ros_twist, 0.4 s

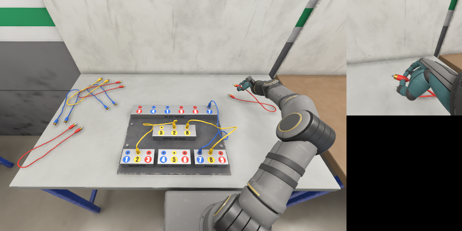R 674 -186 102, 38 58 -73, 84 -55 0, 1, tips 15 31 90, 15 52 91, 6 38 53. Base. Head 0 50. Camera 17 157 651, 64 0 -77, 0 -100 0

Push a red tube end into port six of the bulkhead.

twist: {linear: {x: -0.057, y: 0.131, z: 0.167}, angular: {x: -0.84, y: 0.56, z: 0.06}}
gripper: {position: 0.000}
thumb: {thumb_x: 0.000, thumb_y: 0.000, thumb_z: 0.000}
index: {index_x: 0.000, index_y: 0.000, index_z: 0.000}
middle: {middle_x: 0.000, middle_y: 0.000, middle_z: 0.000}
cmd_vel: {linear: {x: 0.000, y: 0.000}, angular: {z: 0.000}}
head: {pan: 0.00, tilt: 0.00}
